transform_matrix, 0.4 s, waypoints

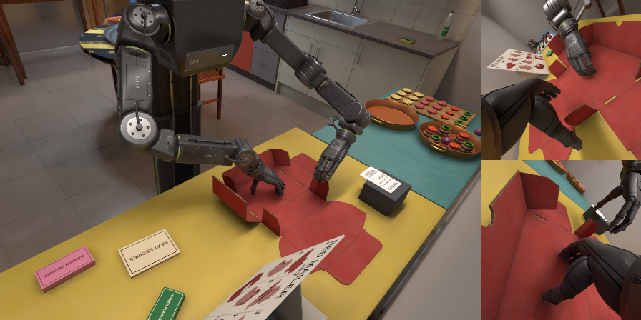R 444 -7 14, 1 1 -100, 47 88 1, 70, tips 13 -2 104, 18 81 105, 3 81 105, -11 82 103, -24 82 89. L 555 141 99, 7 -6 -100, -6 100 -7, 81, tips 12 10 103, 18 -89 104, 3 -89 105, -11 -90 102, -24 -88 86. Base. Camera 915 -618 718, -56 57 -61, 66 74 8
right matrix: -0.880 0.474 0.010 0.444 0.474 0.880 0.009 -0.007 -0.004 0.013 -1.000 0.014; gripper: 0.070; thumb: 0.013 -0.002 0.104; index: 0.018 0.081 0.105; middle: 0.003 0.081 0.105; ring: -0.011 0.082 0.103; little: -0.024 0.082 0.089
left matrix: -0.995 -0.063 0.073 0.555 -0.068 0.996 -0.062 0.141 -0.069 -0.066 -0.995 0.099; gripper: 0.081; thumb: 0.012 0.010 0.103; index: 0.018 -0.089 0.104; middle: 0.003 -0.089 0.105; ring: -0.011 -0.090 0.102; little: -0.024 -0.088 0.086
base: 0.000 0.000 0.000

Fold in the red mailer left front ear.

right matrix: -0.882 0.471 -0.004 0.444 0.471 0.882 -0.003 -0.008 0.003 -0.004 -1.000 0.003; gripper: 0.074; thumb: 0.011 -0.001 0.104; middle: 0.002 0.090 0.105
left matrix: -0.996 -0.055 0.072 0.558 -0.060 0.995 -0.074 0.142 -0.068 -0.078 -0.995 0.096; gripper: 0.053; thumb: 0.013 -0.008 0.105; index: 0.018 -0.071 0.106; middle: 0.003 -0.073 0.105; ring: -0.011 -0.073 0.102; little: -0.024 -0.080 0.090
